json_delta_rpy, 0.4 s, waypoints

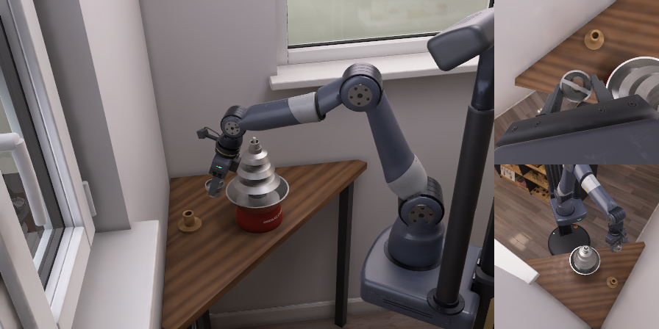R 601 164 238, 32 11 -94, 29 -96 -1, 54. Camera -154 1199 1102, 45 -72 -53, -87 -49 -6

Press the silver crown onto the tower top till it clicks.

{"arm": {"position": {"x": -20.1, "y": -105.0, "z": 99.1}, "rotation": {"roll": 0.0, "pitch": 0.0, "yaw": -5.2}, "grip": 0.40}}
